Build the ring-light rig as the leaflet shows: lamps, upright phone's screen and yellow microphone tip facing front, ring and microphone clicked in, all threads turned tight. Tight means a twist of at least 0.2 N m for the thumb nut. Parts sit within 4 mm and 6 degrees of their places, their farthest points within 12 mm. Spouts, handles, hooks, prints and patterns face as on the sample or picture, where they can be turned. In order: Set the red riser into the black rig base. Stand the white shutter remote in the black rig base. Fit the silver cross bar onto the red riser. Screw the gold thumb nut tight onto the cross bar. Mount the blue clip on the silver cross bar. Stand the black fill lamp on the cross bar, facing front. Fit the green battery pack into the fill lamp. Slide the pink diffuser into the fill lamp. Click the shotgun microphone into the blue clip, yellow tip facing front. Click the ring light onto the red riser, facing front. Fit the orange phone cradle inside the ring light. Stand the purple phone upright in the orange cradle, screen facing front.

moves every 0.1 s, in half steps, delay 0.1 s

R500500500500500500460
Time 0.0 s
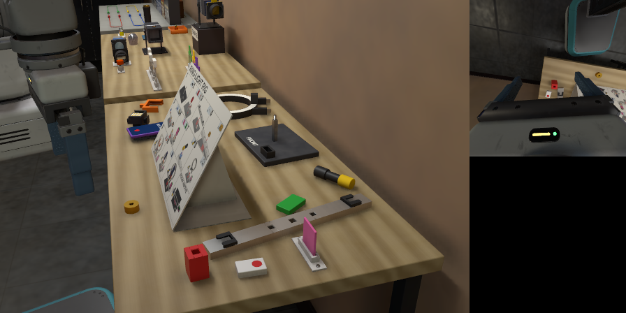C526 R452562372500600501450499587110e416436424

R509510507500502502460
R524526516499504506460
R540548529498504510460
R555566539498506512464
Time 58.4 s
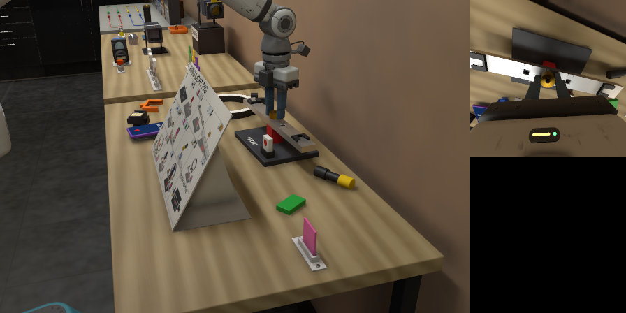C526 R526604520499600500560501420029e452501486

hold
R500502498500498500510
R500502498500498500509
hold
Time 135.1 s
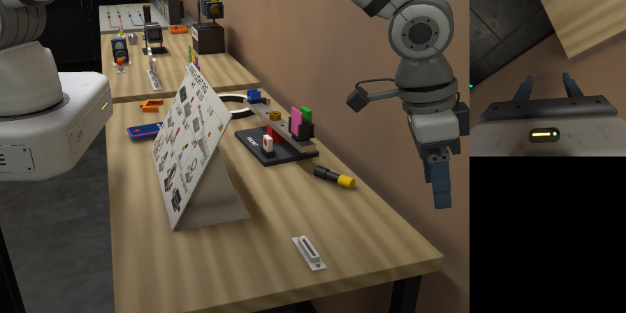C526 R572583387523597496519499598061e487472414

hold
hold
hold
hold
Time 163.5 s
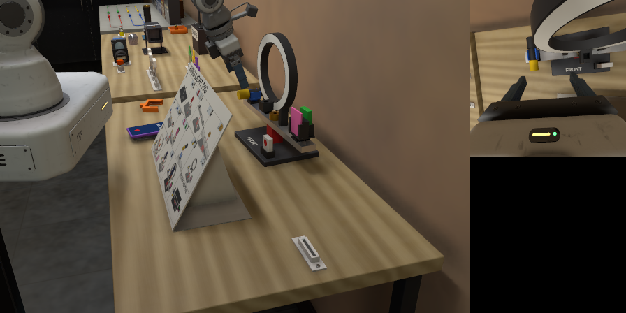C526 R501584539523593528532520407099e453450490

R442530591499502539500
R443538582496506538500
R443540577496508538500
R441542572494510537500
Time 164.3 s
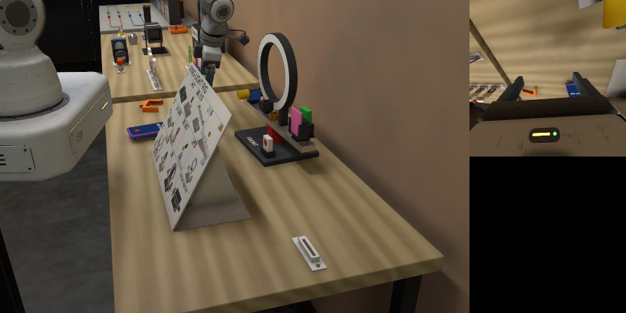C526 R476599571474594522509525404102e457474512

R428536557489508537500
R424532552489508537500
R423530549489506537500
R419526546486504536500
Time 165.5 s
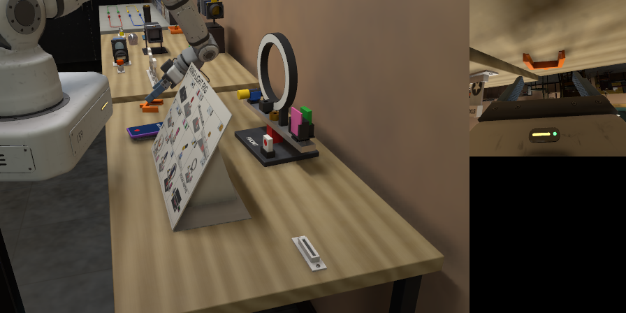C526 R434613596422563504494500400102e450513532

R502500499
R500504500
R494520502
R490538506502502499500
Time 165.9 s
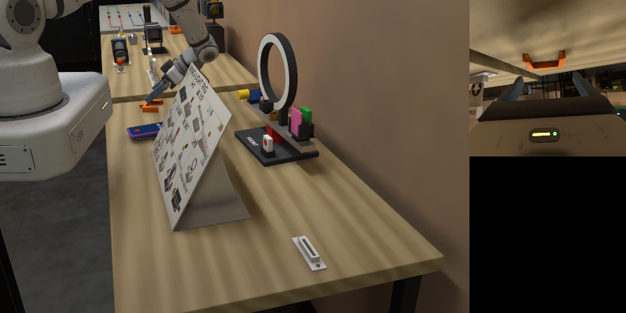C526 R434614596422563505494500400102e450514532

R487544505
R490536502
R494520500
hold
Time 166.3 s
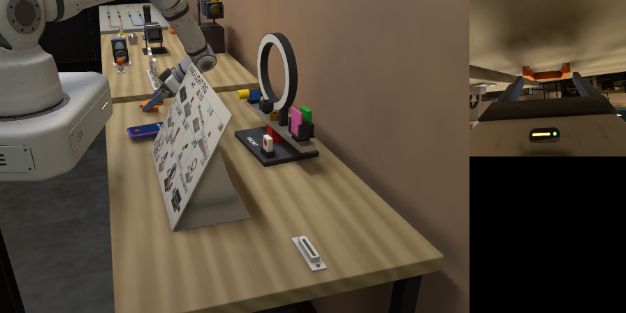C526 R431622597422563506493500400102e449520533

hold
hold
R500500500500500500492
hold
hold
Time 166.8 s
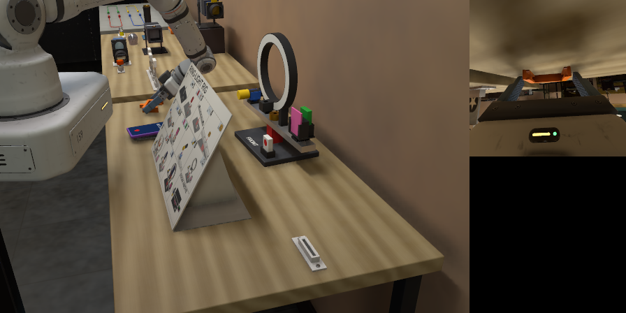C526 R431622597423563506493501400098e449520533

R499500498500500500492
hold
R500500500500500500492
hold
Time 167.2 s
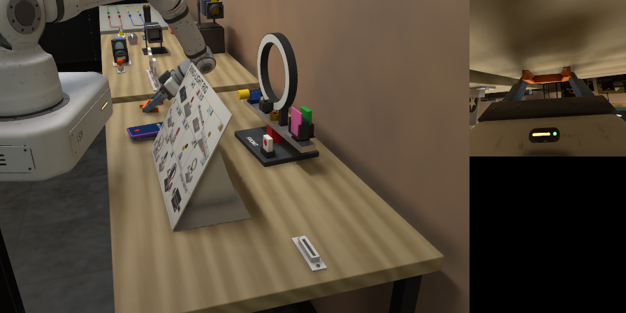C526 R431622597422563506493501400082e449520533

R500500500500500500492
hold
hold
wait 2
R500480500
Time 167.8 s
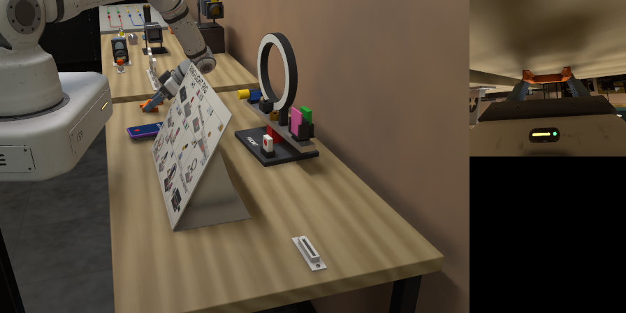C526 R431622597422563506493501400077e449520533

R503460497501498497500
R517440489505496491500
R532436478507494484500
R555434465512494476500
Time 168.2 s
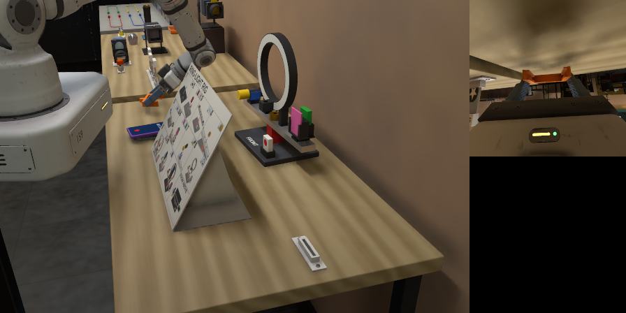C526 R433614595425566506495503400077e449507531

R573440451516492470500
R584446440516492465500
R587454439516490465500
R589458438514490466500
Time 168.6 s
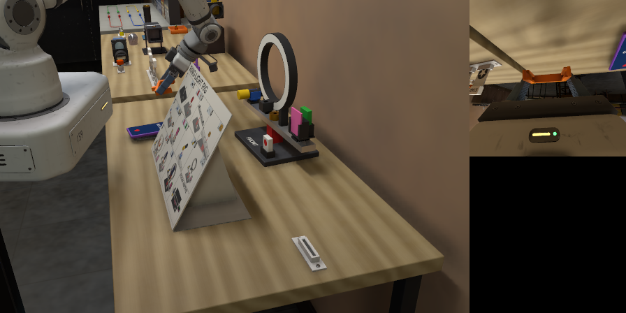C526 R448602585440580511501514401077e453485522

R591460437514490464500
R588460436514490464500
R586462435514490464500
R585462433513490462500
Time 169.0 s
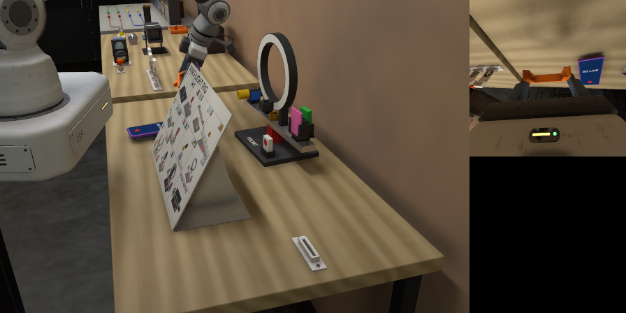C526 R467594572461590516513523404077e455469510

R583462429513492462500
R578462425511494463500
R574466418509494464500
R570468411508496462500
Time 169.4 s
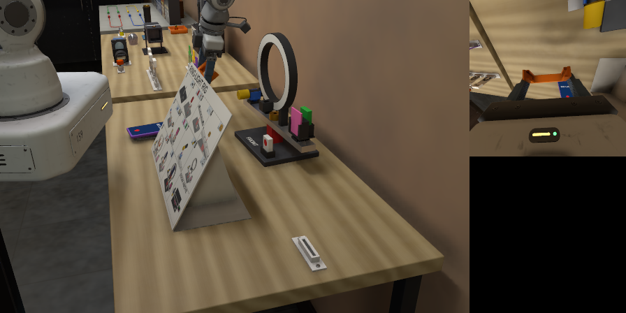C526 R483586557484596523525527407077e455456497

R564472407506498461500
R559476407505500459500
R553480412501500461500
R542486429500502468500
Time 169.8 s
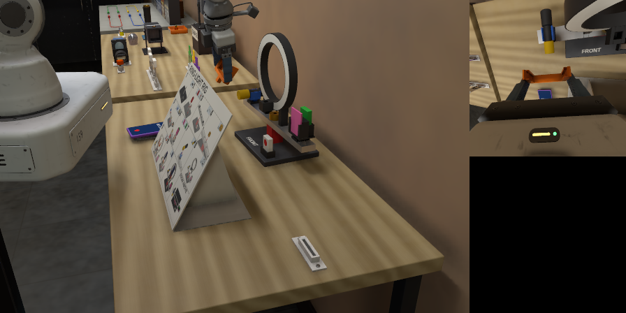C526 R496580538511596528533523408077e452447485

R532490450499502477500
R526494463499500481500
R524494464499500481500
R522496465497502482500
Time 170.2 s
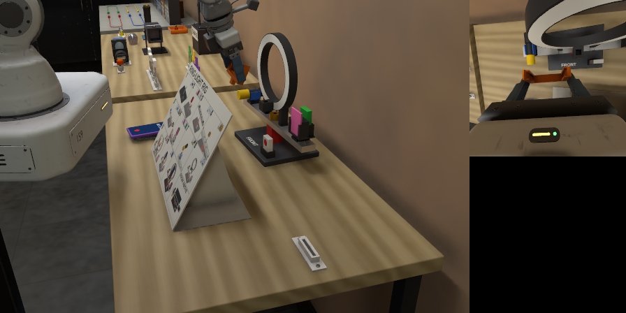C526 R503578528527593527536516408077e451444480

R519498473498502486500
R518500480499500487500
R517500482499500487500
R518498480498502486500
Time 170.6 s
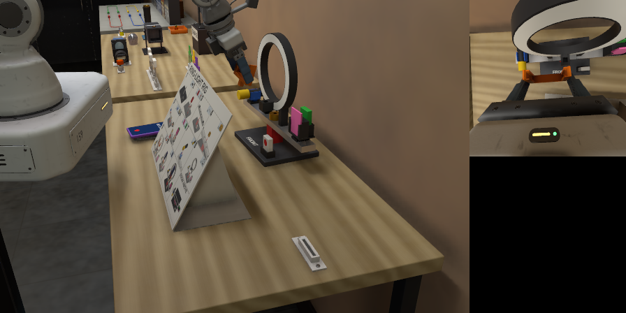C526 R507578522537589526537511408077e451443479

R521498478500502483500
R538500478499504477500
R556506479499506470500
R553522487498506473500
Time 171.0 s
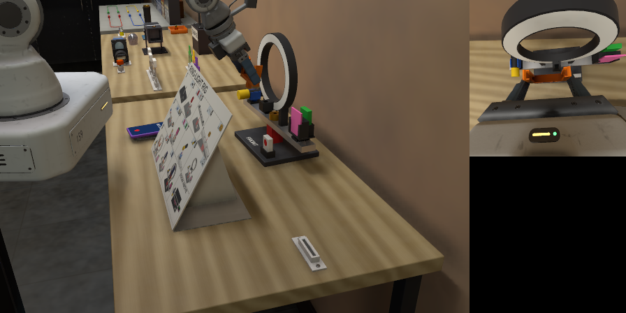C526 R513577518550583524536505407077e454445480

R535534496499504481500
R518524501500502489500
hold
hold
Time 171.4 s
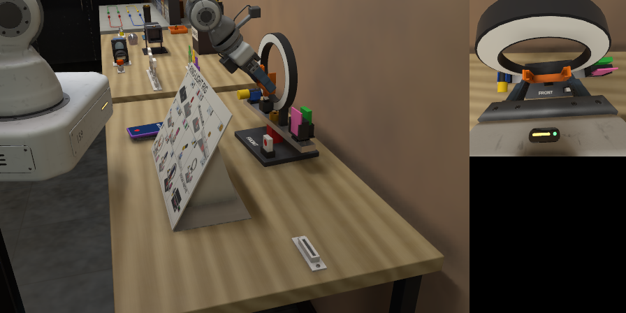C526 R520582517560577522534500406077e459450483

R497500499
hold
R498506501499500503500
R499512503
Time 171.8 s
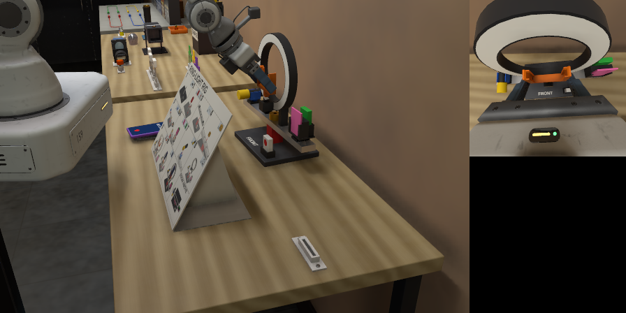C526 R520583517560577522535500406077e459451484

R501516502498498501500
R500516500
R500514500
R498514501
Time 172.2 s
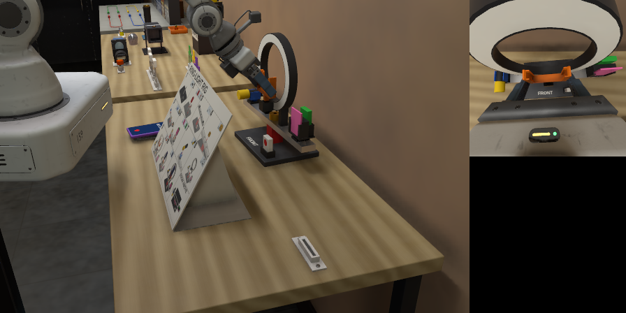C526 R520586517559578522535500406077e461453485

R498518501
R499522498
R499520498
R499516498
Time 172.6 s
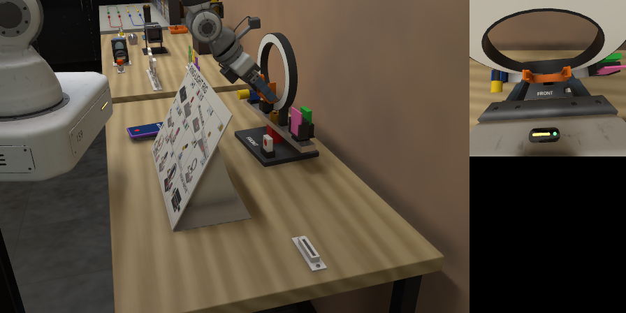C526 R520589517559577522535500406077e463456487

hold
hold
R497504499499500503514
R497502499
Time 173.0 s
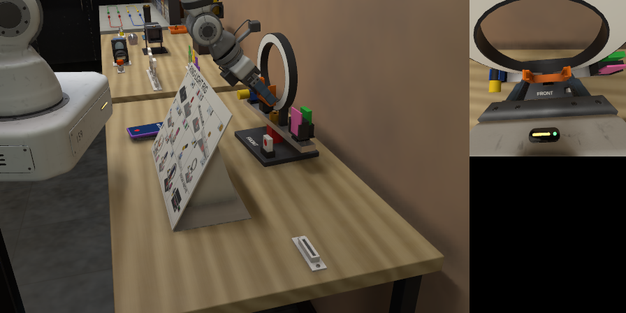C526 R520590517559577523535500406077e464456487

hold
R500500500
hold
hold
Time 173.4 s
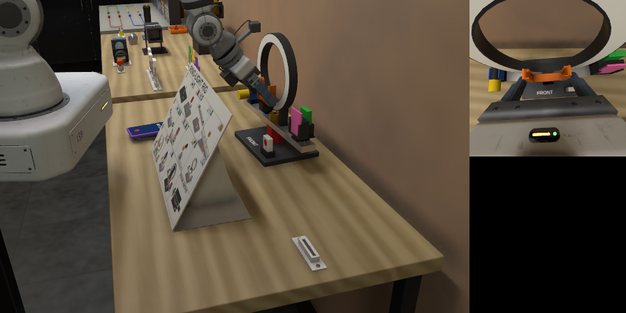C526 R520590517559578522535500406091e464456487

R500498500
hold
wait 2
R488484496
R475466493501502502500
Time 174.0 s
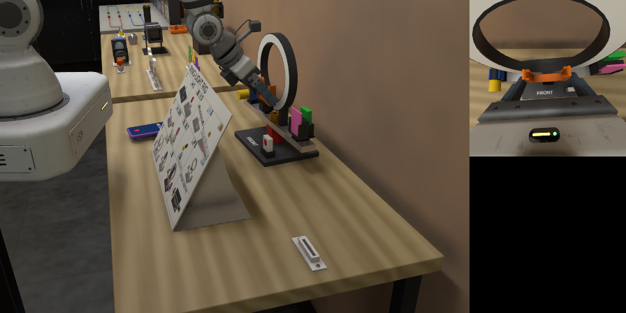C526 R519589517559578522535500406091e463455486

R465446493502508506500
R463438500506516509500
R466440507511526511500
R471448514513532512500
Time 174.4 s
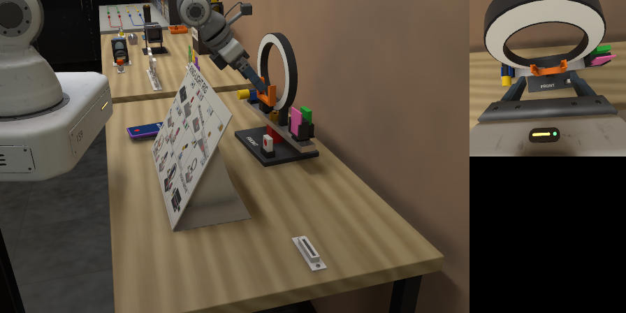C526 R512577517557580519525506403091e452445482

R476458514515536509500
R479466513516538507500
R480470510516538502500
R481472508514538503500
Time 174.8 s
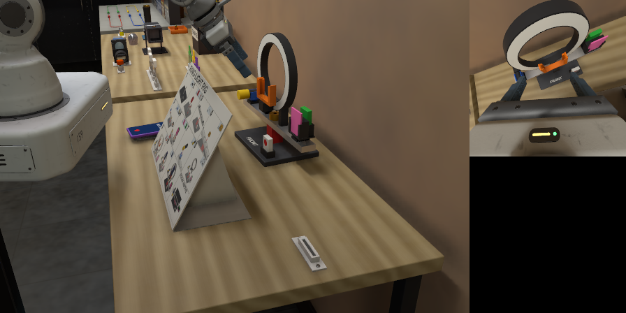C526 R508570519557581513498517401091e444440480

R483476507513540501500
R483478505511540500500
R481478506511540500500
R481476506509540501500
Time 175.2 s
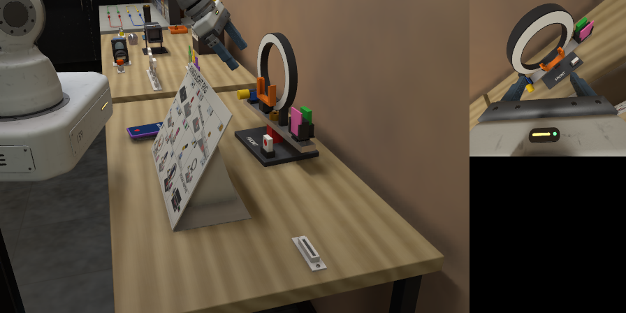C526 R504565521559580504471525408091e438438481

R480476508509540501500
R480478510510540503500
R476478510508540503500
R476478510508540503500
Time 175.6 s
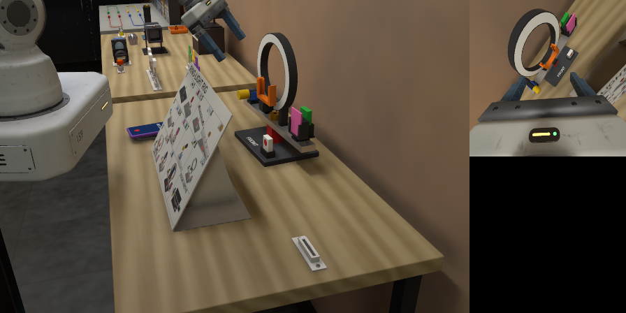C526 R499560522558581492446530422091e434437482

R475482512506540504500
R476484514504540505500
R477484514503540507500
R477486514503540507500
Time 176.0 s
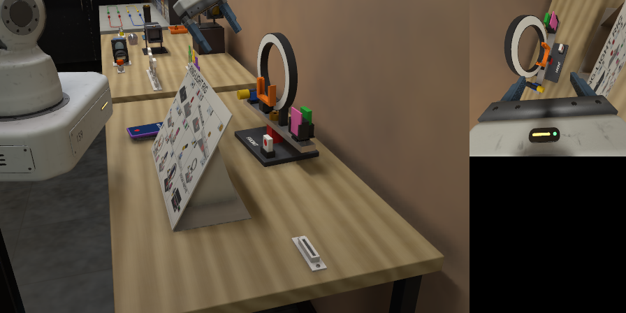C526 R494556525551584479425531441091e432438485

R479490511501542508500
R481494512499540509500
R483496511497540510500
R483498511496540510500
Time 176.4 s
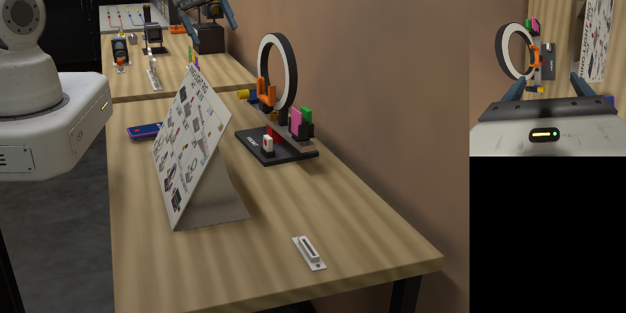C526 R490555527537586466410525466091e434441489

R483502511496540510500
R485508510496538510500
R485514510496538512500
R484520513495538513500
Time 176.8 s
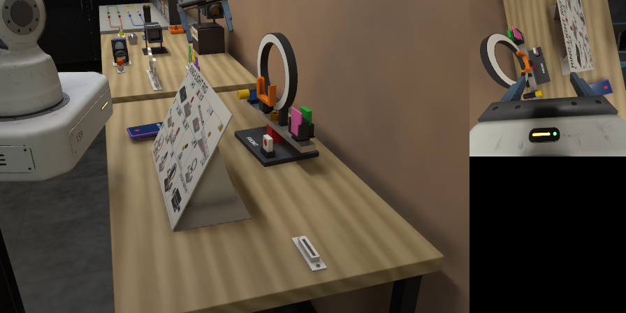C526 R486556530519587455402517491091e438446495

R480528515495540513500
R476536514495538515500
R471544514495538515500
R470550517495538515500
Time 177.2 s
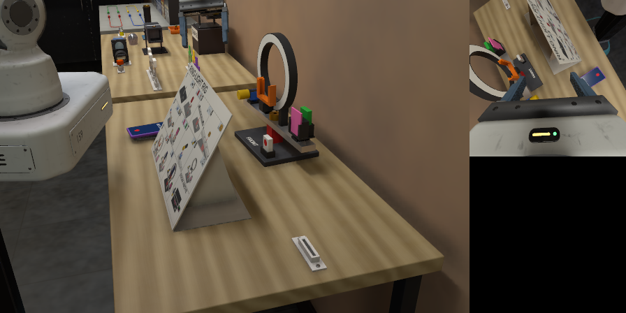C526 R482563533497586449402508518091e445454502

R466558518496538517500
R462562518496538517500
R457566516493538516500
R453568517493538516500
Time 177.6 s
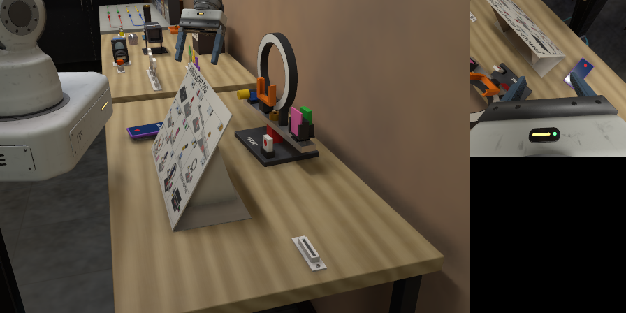C526 R474576537474582450410498544091e451465509

R453572517493538516500
R452572515493538514500
R450572514492538512500
R447570513490538513500
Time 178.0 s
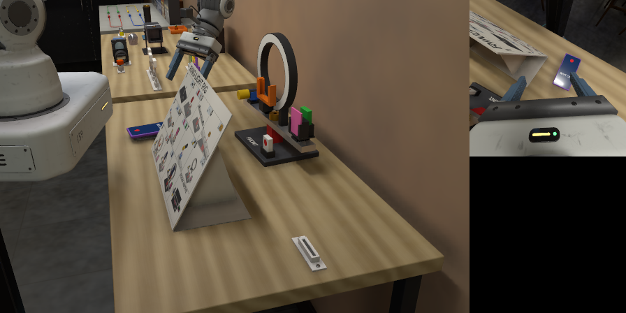C526 R464590540453576455426493567091e456477515

R446568511488536513500
R447566509487536512500
R447562509486536512500
R447558509484536513500
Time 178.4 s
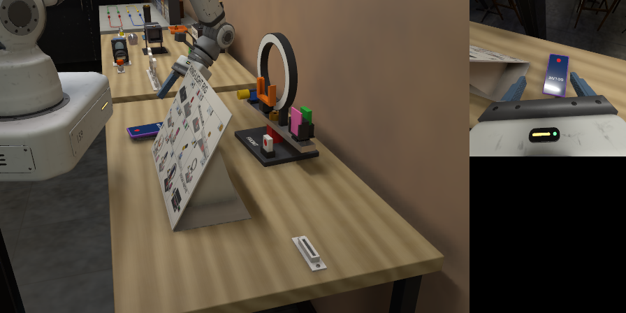C526 R453604542436567463446495584091e460489519

R455548507485530510500
R467534505490522506500
R481516501495512504500
R494506500
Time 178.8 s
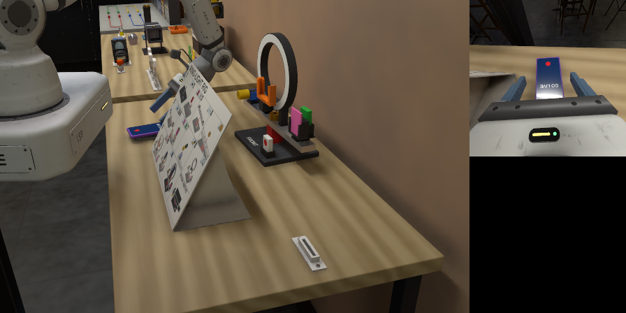C526 R446612543426560469461500592091e461497522

hold
hold
R494516496
R488534492
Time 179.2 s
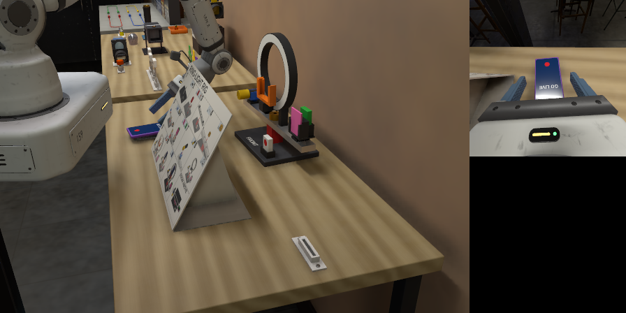C526 R445613543426560469461500592091e461498522

R486538493
R490530496
R493516499
hold
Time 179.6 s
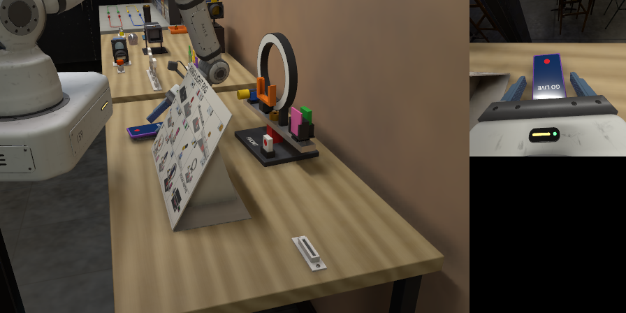C526 R443619542426560469461500592091e461503523

hold
R499500498
R500500500500498500460
R500500500500498500460
R500500500500500500460
R499500498500500500460
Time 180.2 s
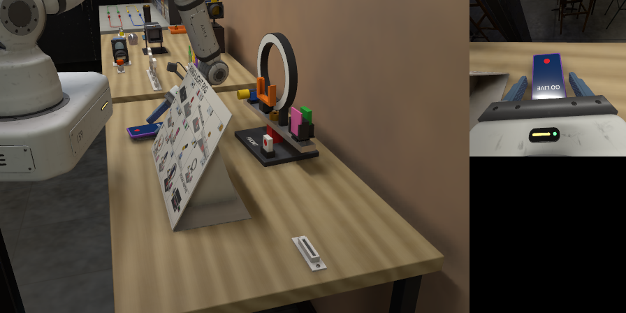C526 R443619542426560468460500592077e461503523

R500500500500500500460
R500498500500500500490
R500498500500500500490
R500498500500500500490
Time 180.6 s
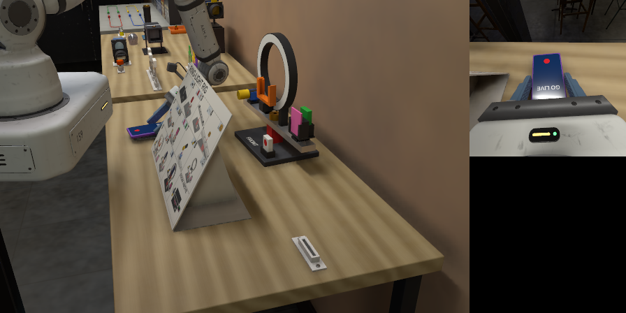C526 R443619542426560468460500592066e461503523

hold
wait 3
R500480500
R503460501502500499500
R514444503509500494500
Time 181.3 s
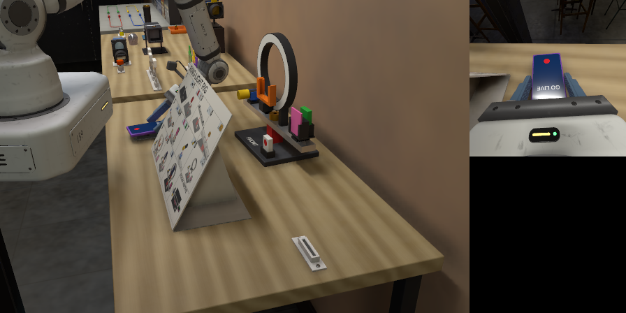C526 R443616542427560469461499592066e461499523

R531442507518502491500
R549446510527502487500
R563452511533502485500
R571458510534502482500
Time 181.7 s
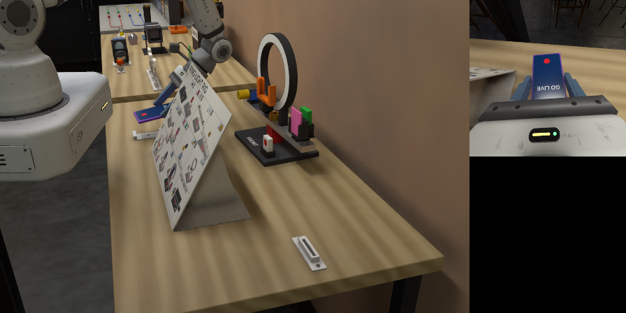C526 R452605544432571481461487591066e462485515

R575462508533502480500
R573464505531504476500
R568462503531506476500
R563460496531508475500
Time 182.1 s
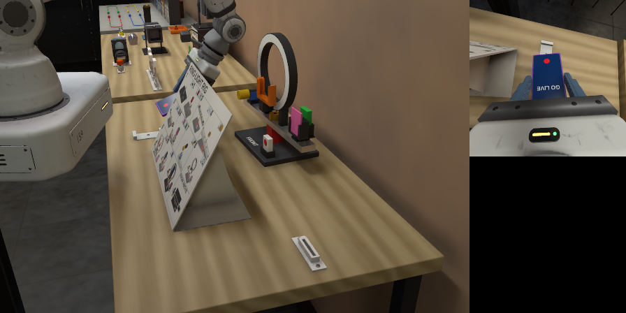C526 R467597545444583501461472588066e464472505

R558460489528508473500
R554460484525510472500
R551456481523512471500
R549454478522514469500
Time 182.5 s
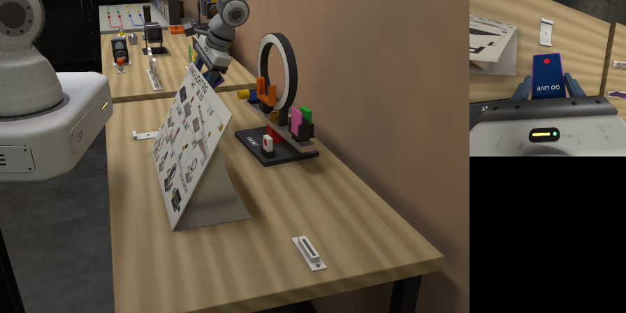C526 R478589542462590521460464584066e462460494

R548450474520516470500
R548448470519516468500
R550444469518516469500
R551442466515516468500
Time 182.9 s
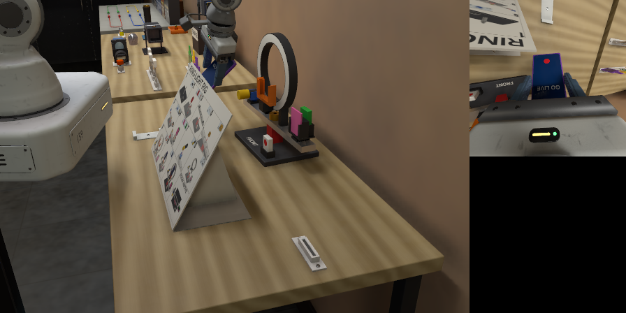C526 R489579537486592537461460583066e456448482

R552442464512516465500
R554442458506514463500
R555442456502512462500
R554444457496510463500
